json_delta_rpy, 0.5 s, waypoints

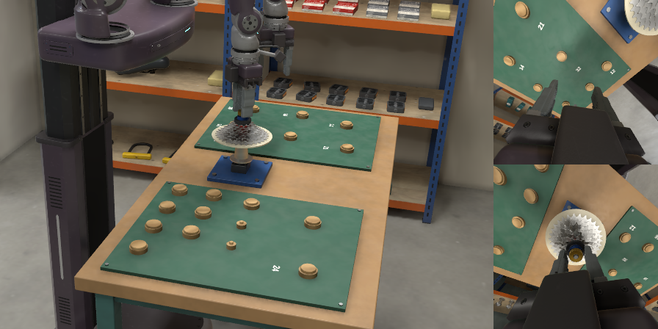R 342 -23 168, 0 -1 -100, -73 69 0, 34. L 345 217 197, 1 0 -100, -83 -56 -1, 67. Base. Camera 863 -1600 793, -28 86 -42, 95 32 4

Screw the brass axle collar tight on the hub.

{"right": {"position": {"x": 0.7, "y": 3.3, "z": -0.2}, "rotation": {"roll": 0.3, "pitch": 0.0, "yaw": 53.5}}, "left": {"position": {"x": 0.0, "y": -0.2, "z": 0.0}, "rotation": {"roll": 0.1, "pitch": 0.0, "yaw": 0.0}}, "base": {"forward": 0.0, "left": -0.2, "turn_left": 0.0}}
